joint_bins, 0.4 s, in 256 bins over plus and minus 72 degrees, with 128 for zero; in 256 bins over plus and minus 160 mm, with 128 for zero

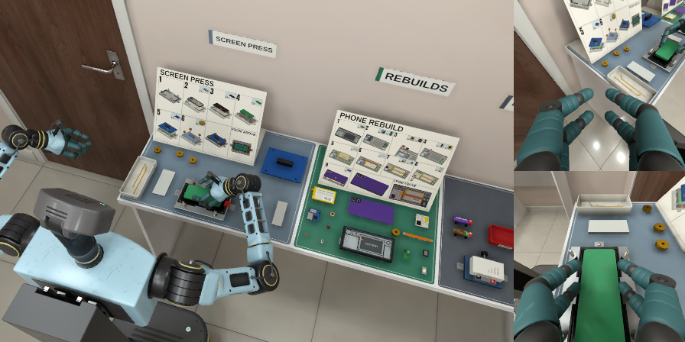R joints 30 41 -29 98 -86 79 -151, 474 -115 55, 0 77 -64, 100 1 0, 49, tips 19 -33 131, 19 32 131, -19 35 131, -19 -35 131. L joints -11 66 25 118 -83 67 -118, 478 314 169, 54 -54 -64, -71 -71 1, 15, tips 19 16 131, 19 -16 131, -19 -16 131, -19 16 131. Torso joints 674. Base. Camera -231 -473 1399, 53 12 -84, 27 -96 3

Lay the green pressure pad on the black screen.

128 128 128 128 128 128 127 122 128 123 128 128 133 128 128 131 129 128 124 128 128 128 128 128 128 128 128 35 128 128 128 128 128 128 128 128 128 128 128 128 128 128 128 128
